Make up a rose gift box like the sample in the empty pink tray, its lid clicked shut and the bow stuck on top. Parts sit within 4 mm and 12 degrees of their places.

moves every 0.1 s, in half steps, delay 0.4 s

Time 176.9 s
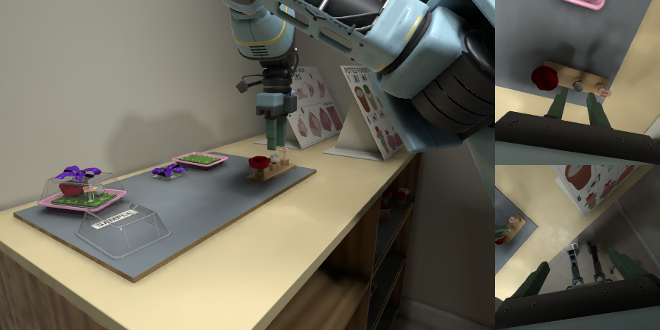C516 R593493456500600500590500543110e666456475 L517547444500600501553499585036e498464375

L500516500
hold
hold
L500500500500500500481
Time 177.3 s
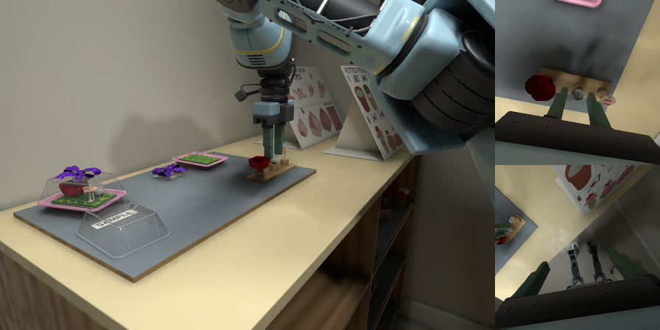C516 R593493457500600500590500543110e666456475 L515554445500600500558501582036e498466378

hold
hold
hold
hold
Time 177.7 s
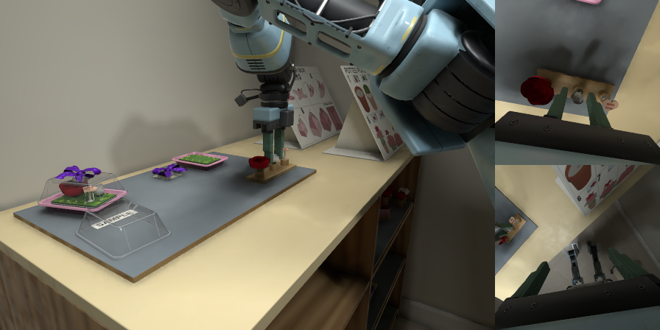C516 R593493456500600500590500543110e666456475 L515555445499600500558501582028e498467378

hold
L500486500502500499500
L500474500
L502470499
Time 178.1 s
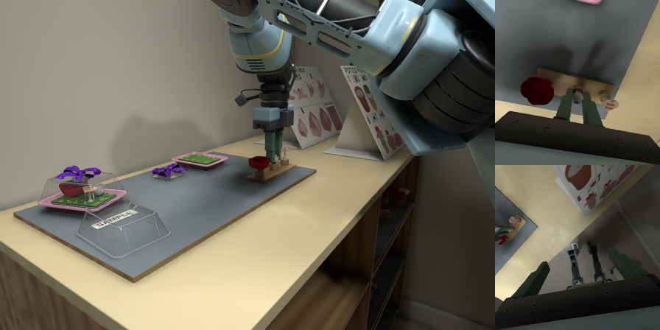C516 R593493456500600500590500543110e666456475 L515555445499600500558501582018e498467378

L494474501499494498500
L466482513499464498500
L435490524499430498500
L424496528500420500500
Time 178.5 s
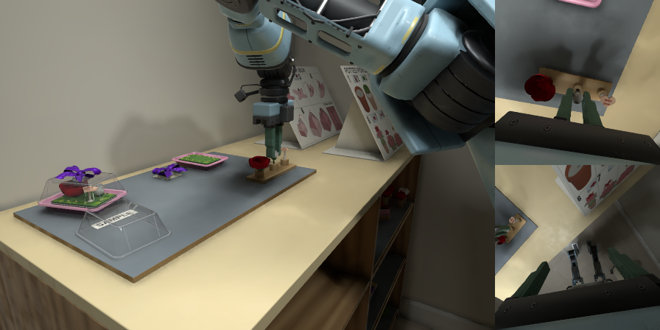C516 R593493456500600500590500543110e666456475 L515551445500600500558500582018e498465376

L423498526498422501500
L424498525498424501500e494522517
L425498527500424500500e491528517
L423502526500424500500e498522524
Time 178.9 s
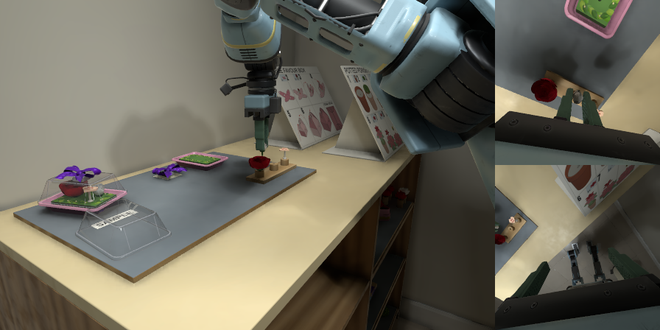C516 R593493456500600500590500543110e666456475 L502548450501600500512500599018e498465377

L422502529500428500500e499524531
L419504528500430500500e496534533
L419506528500432500500e501534541
L419508528500440500500e505538545
